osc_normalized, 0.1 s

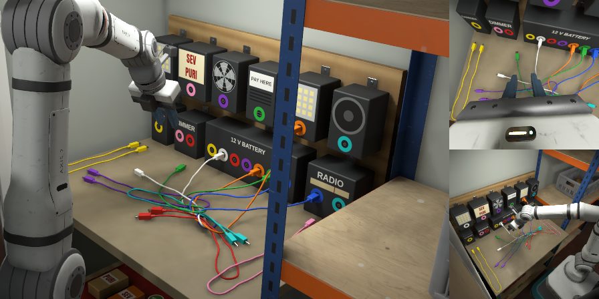R 527 252 182, 47 14 -87, 31 -95 1, 29. Camera -288 -744 667, 65 64 -40, 71 -70 4

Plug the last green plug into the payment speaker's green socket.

[0.103, 0.083, -0.098, 0.002, -0.001, 0.006, 0.48]
